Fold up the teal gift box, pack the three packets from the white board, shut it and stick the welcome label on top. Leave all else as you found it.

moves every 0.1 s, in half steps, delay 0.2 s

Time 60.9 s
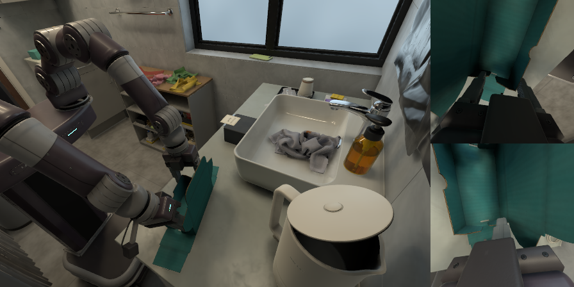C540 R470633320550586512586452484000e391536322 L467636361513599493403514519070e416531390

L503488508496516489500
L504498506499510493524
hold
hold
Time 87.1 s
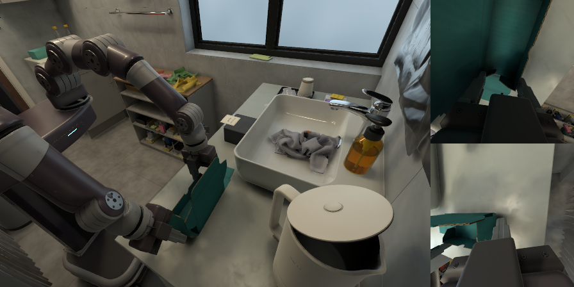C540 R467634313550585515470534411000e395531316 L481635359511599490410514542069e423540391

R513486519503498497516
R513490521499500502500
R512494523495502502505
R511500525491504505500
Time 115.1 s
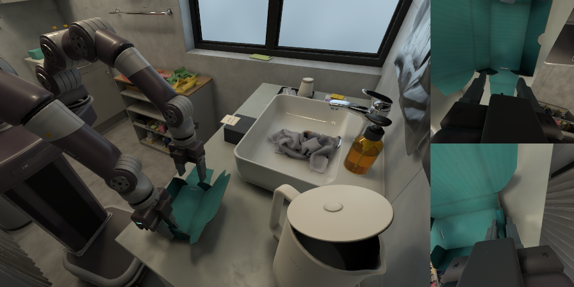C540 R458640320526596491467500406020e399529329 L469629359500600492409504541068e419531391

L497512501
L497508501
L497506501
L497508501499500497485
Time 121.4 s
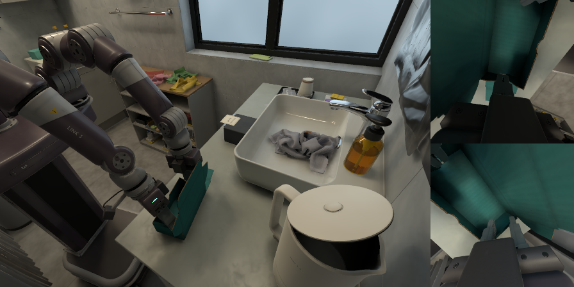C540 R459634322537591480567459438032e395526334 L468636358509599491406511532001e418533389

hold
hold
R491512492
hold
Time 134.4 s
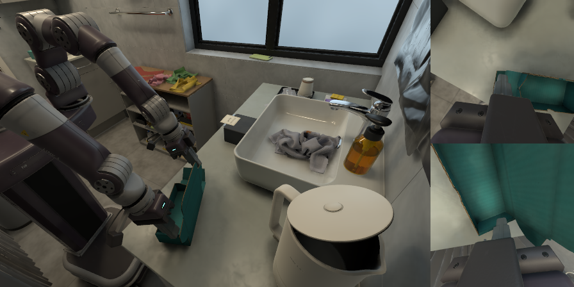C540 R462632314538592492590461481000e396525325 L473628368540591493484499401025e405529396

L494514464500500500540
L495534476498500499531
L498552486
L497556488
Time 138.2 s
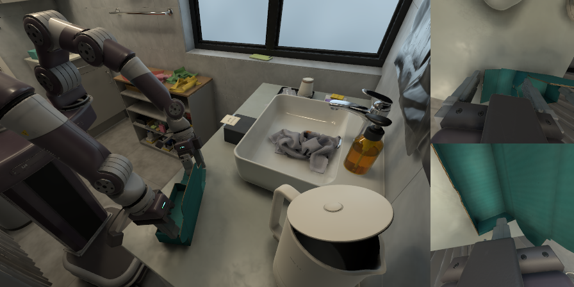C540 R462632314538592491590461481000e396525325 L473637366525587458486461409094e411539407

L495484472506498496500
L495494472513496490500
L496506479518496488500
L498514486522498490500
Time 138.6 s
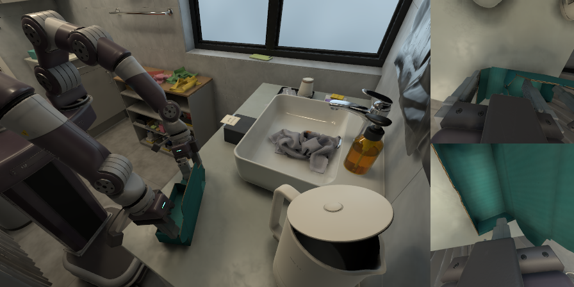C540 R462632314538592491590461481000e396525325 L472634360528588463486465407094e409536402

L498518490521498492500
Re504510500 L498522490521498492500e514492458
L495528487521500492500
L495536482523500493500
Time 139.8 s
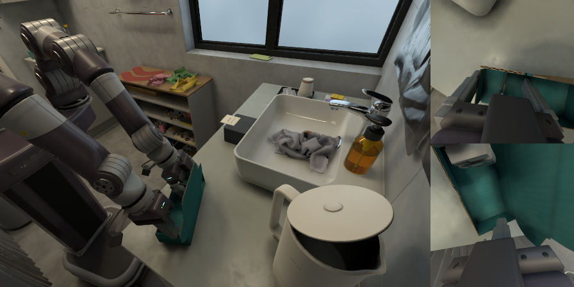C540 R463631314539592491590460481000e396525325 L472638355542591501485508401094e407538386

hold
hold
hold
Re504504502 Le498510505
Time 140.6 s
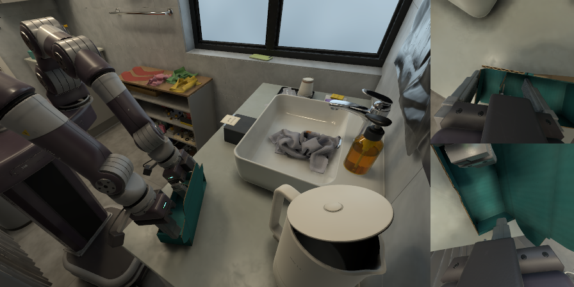C540 R463631314539592491590460481000e396525325 L472638355543590498485505401094e406539387

R497518503e504510502 L493484506458500512500e511468544
R497520503e506514501 L496484509454500510500e508478552
Re507514499 L504486506458500506500e495508552
L505502502472500503500e492522534
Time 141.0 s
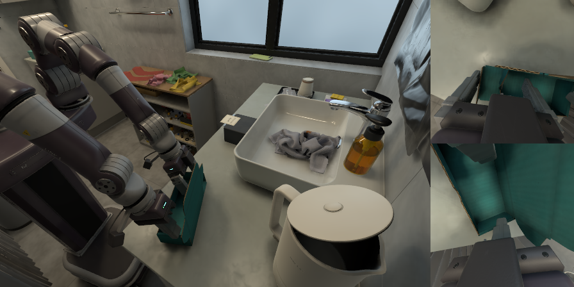C540 R463632314539592491590460481000e397525325 L471635356537590477485481403094e406537395

R497518503 L503516499491500500500
L500526500510500498500
Re507510499 L500526500523500497500e523490462
R497518503502500501500 L497526497529500498500e519498458
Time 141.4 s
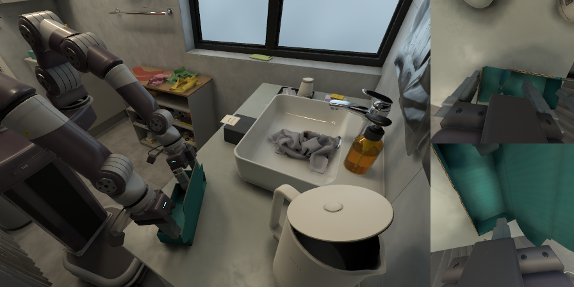C540 R463632314539592491590460481000e397526325 L472637357536587468486471405094e406540399

L498524495533500495500e506514457
L501522498531500494500
L502520501
L503516499
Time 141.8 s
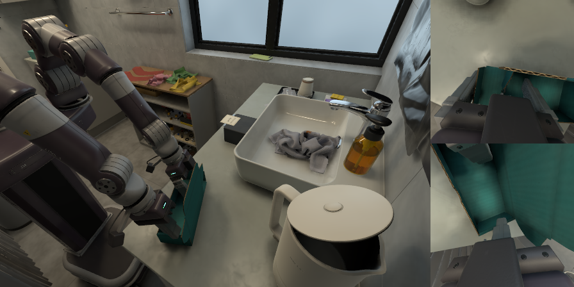C540 R463632314539591491590460481000e397525325 L472642356539591490485496401093e408541390

L502514496496500500500
L501512494496500500495
L501510494500500500500
L500508496506502501500
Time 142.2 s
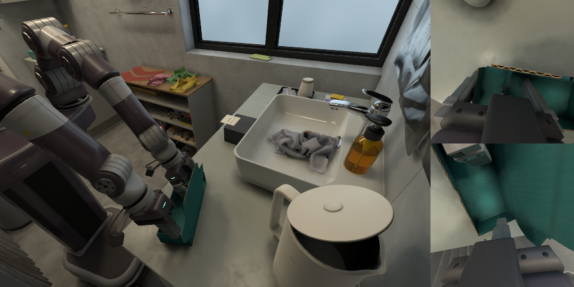C540 R463632314540591491589459481000e397526325 L472643356540591492486498401094e408542389

L500504496513500499500
L500502496517500496500
L500500496519500497500
L500500496521500498500
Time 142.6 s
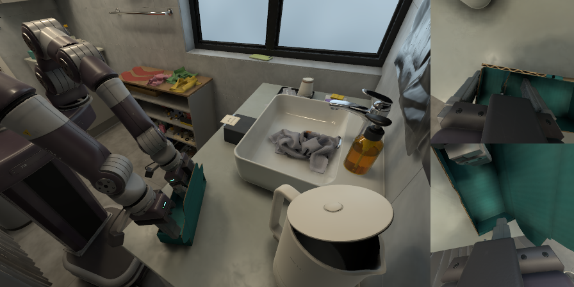C540 R463632314540591491589459481000e397525325 L472642356541591498486505401088e407543388

L498500495523500497500
L498500495521500498497
hold
L499506497
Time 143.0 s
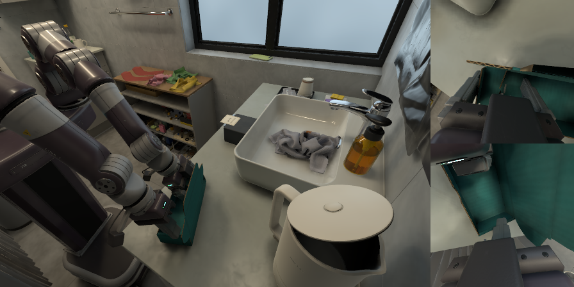C540 R463632314540591491589459481000e397525325 L472640355543589511486519403087e406545384

hold
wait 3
L498500495497502501500
L497492492493502501500
L497484488486502502500
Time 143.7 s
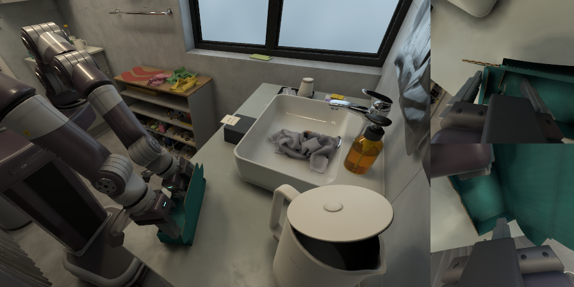C540 R463632314539591491590460481000e397525325 L472640355543589514486522403085e406546382

L498476486481500505500
L496474483476500505500
L495474481472502505500
L497476481470502504500
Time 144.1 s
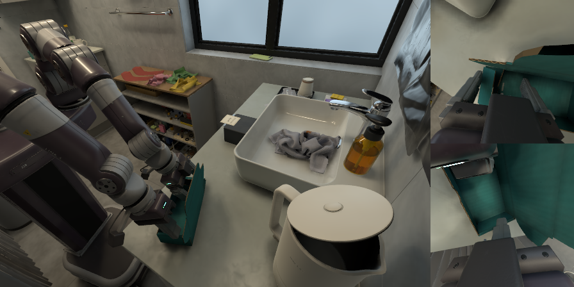C540 R463632314539592491590460481000e397525325 L471637354542590506485514402085e405542384

L499478482472500505500
L498480484471500507500
L499482488471500507493
L499486497474500504500
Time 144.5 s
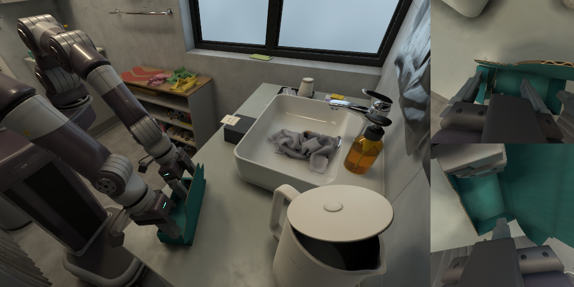C540 R463632314539591491590460481000e397525325 L471632350540591488484494401085e405535388

L502492505479500502477
L502498510486500502500
L502504510493500501500
L500504504496500500500
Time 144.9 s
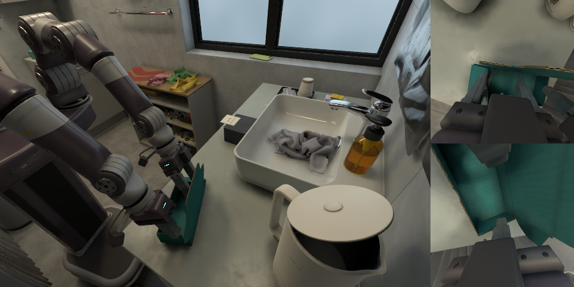C540 R463632314539592491590460481000e397525325 L471629349537589472485476404055e406531393

hold
L500500500
L500500500500500500475
hold
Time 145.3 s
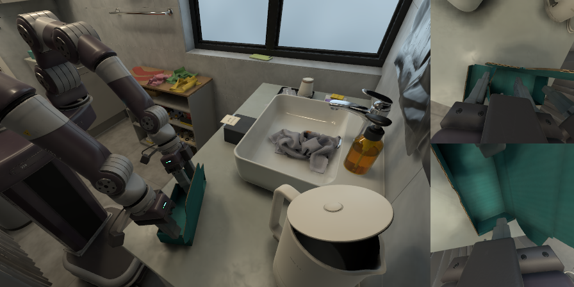C540 R463632314539592491590460481000e397525325 L471630350537587468485472405055e406533395

hold
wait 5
L502500501
hold
hold
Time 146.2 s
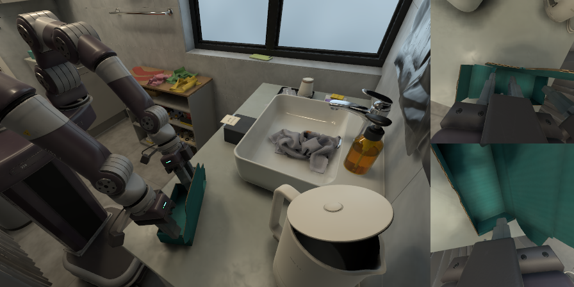C540 R463632314539592491590460481000e397525325 L471630350537587468485472405030e406533395

hold
L506484531495500502500
L512472562490500502500
L517470582486500502500
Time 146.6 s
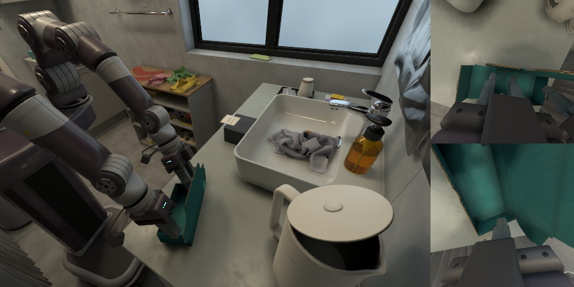C540 R463632314539592491590460481000e397525325 L471630351536587468485471405030e406533395

L515482585486500502500
L513496575488500501500
L509508559490500502500
L505522533
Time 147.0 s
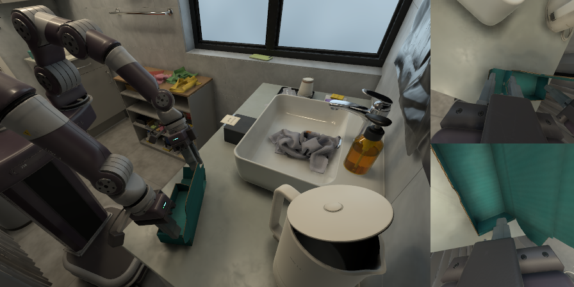C540 R463632314539591491590460481000e397525325 L474625367535584459486462409030e403533407

L502528510
L501520498
hold
hold
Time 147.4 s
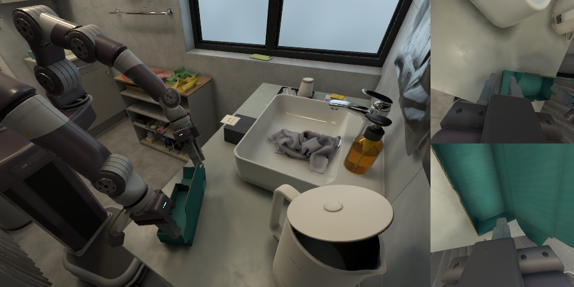C540 R463632314539592491590460481000e397525325 L475629373534583457486459410030e403537413

hold
L497520488
L494540478501500498496
L495546476
L495538481500500500495
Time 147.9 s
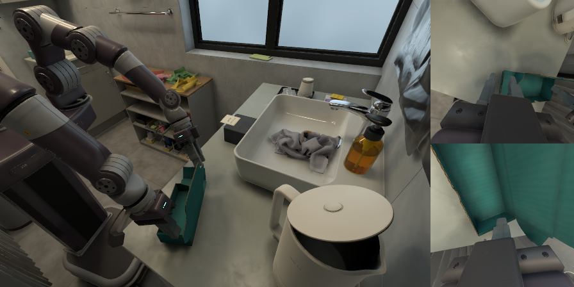C540 R463632314539591491590460481000e397525325 L475631372534583457486459410030e404538412

L498526486
L498516490
L500508496
hold
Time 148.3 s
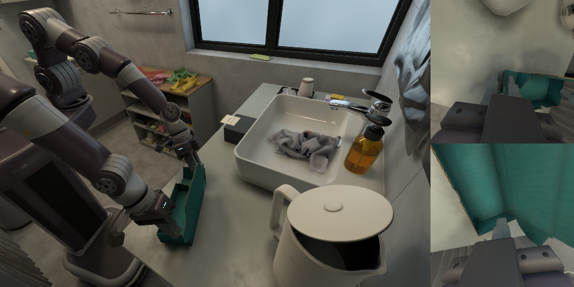C540 R463632314539592491590460481000e397525325 L474639368535583457486459410021e405545409

hold
hold
hold
L498500499500500500479
hold
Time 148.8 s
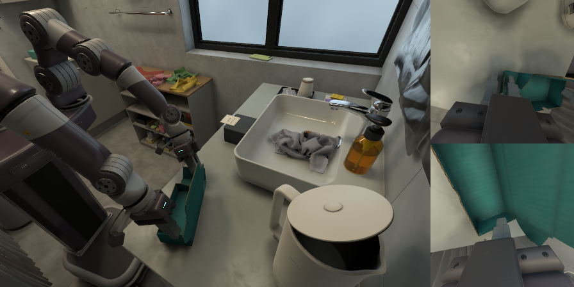C540 R463632314539592491590460481000e397525325 L474640368535583457486459410021e405546409

hold
L500500500
hold
L501494498507500499500
L500488496514500498500
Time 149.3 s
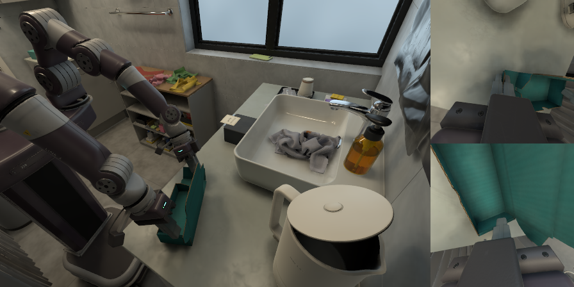C540 R463632314539592491590460481000e397525325 L474640367535583457486459410005e405546409

L500480491521500498500
L499478488523500497500
L499480487523500497500
L498484486521500496500
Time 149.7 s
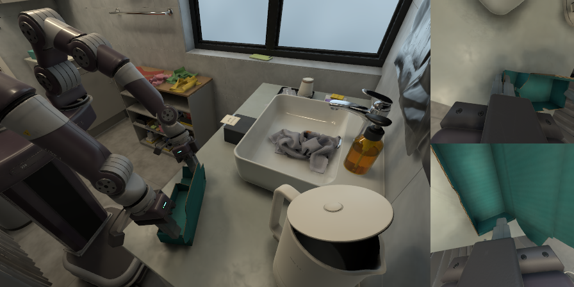C540 R464632314539591491590460481000e397525325 L474638367536586465486468406005e406540406

L498484484521500498500
L494484478523500497500
L494484473528500497500
L494484469530500496500
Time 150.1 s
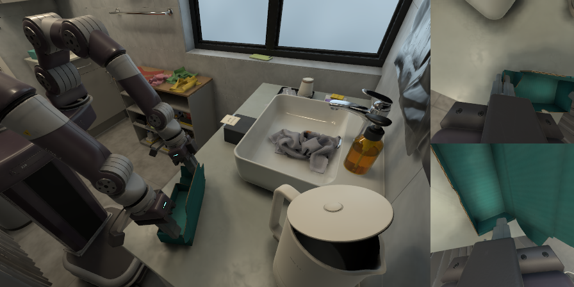C540 R464632314539592491590460481000e397525325 L473634365538590479485484402005e412529397

L494488469528500495500
L496494470526500496500
L497498472521500496500
L497500477515500496500
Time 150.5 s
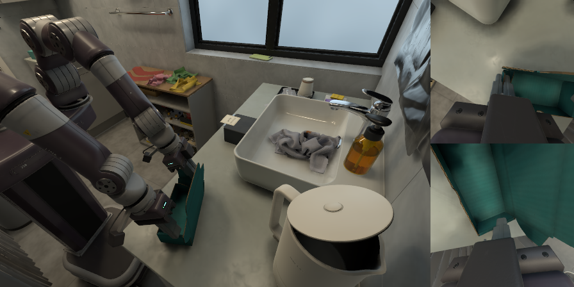C540 R464632314539591491590460481000e397525325 L473630359541591498485505401005e408530389

L497502481511500496500
L499504488
L501504494503500499500
hold
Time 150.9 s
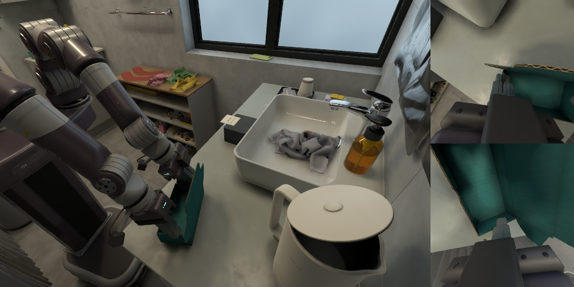C540 R464632314539591491590460481000e397525325 L472629355542590510485518403005e406533383

hold
L501504498
L501504494498500499510
L500506496498500499508
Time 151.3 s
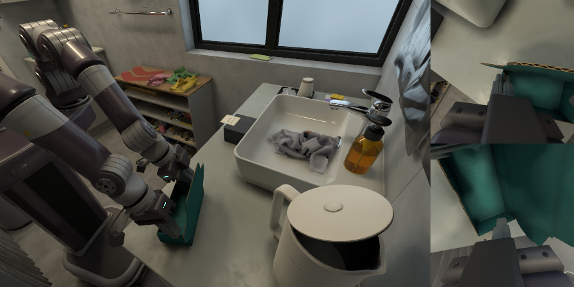C540 R464632314540591491589459481000e397525325 L472629354543590511485519403005e406534382

L499508497496500500510
L500514500491500500500
L501520498484500502500
L499520493472500505500
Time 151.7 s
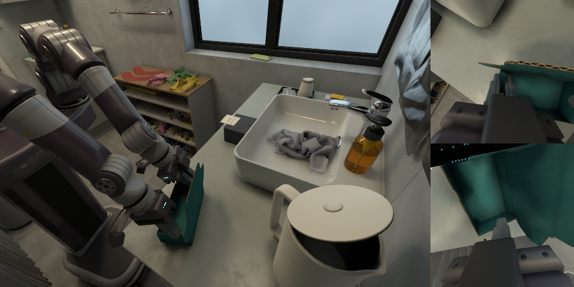C540 R464632314539591491590460481000e397525325 L472630353543590510485518403015e406534382

L498510486462502507516
L498500486463502505500
Re505512502 L499492488470500504500e519472517
Re505512498 L498494490473500506500e521474511
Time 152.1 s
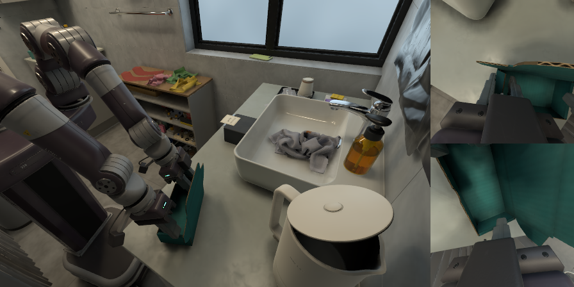C540 R464632314539591491590460481000e397525325 L471633352540591494485500401032e408533386

L500494491476500505500e515484515
Re506512501 L500492491477500503519e501500522
Re506512501 L500488489470500504500e482524540
Re507512499 L499488493463500505500e470542554
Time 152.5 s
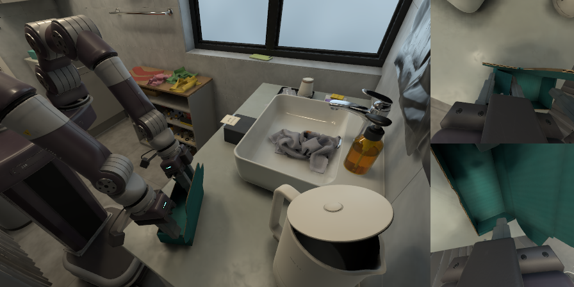C540 R464632314539592491590460481000e397525325 L471632350537589474485478404047e411528391

L499484493458502506500
L500486496465502504513
L500492496
hold
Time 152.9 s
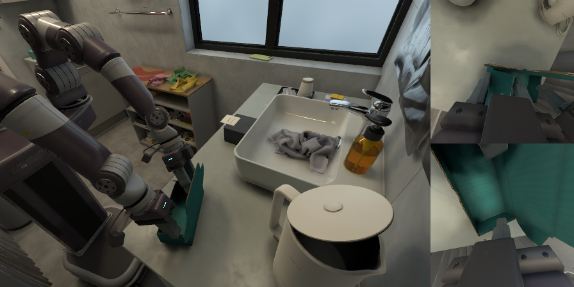C540 R464632314539591491590460481000e397525325 L471629349534581452486454412064e405537401

hold
hold
hold
L499496508474496499500
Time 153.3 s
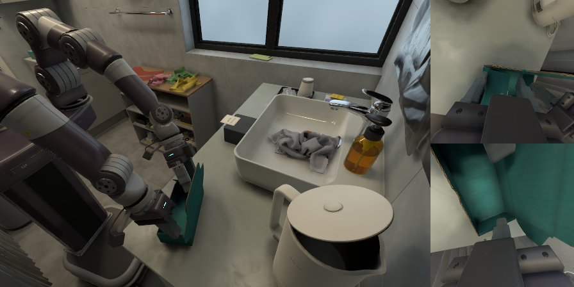C540 R464632314539591491590460481000e397525325 L471628348533579449487450414065e405537401

Re506512501 L499490513448492499500e473554551
L499484517435490500500e486552553
Re506514501 L504484517435490500500e505544539
L505488518436490500500e521540531
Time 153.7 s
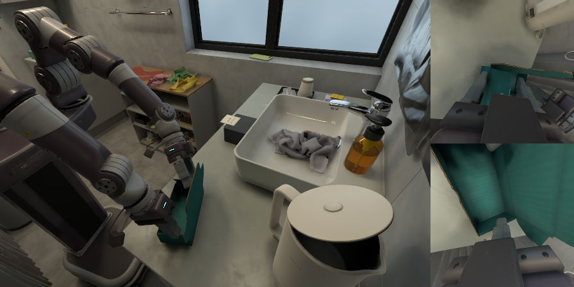C540 R464632314539591491590460481000e397525325 L471627350536566434490432427065e402543407

L505490518443490501500e532536523
L503496512464494502500
L500498504485498500500
hold
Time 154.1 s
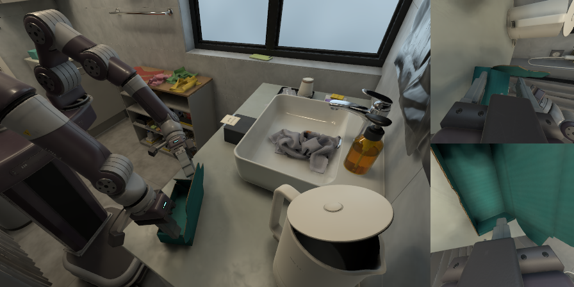C540 R464632314539592491590460481000e397525325 L472625354541533415495408462065e406552414

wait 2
L501500498
hold
L500502496502500501500
L497508497503500499496
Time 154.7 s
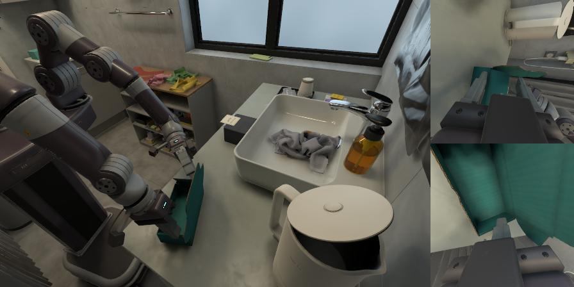C540 R464632314539591491590460481000e397525325 L472625354541532414494407463065e406553414

L498512499503500499500
L499512502507498499488
L501512503512498499500
L500512500527502499490
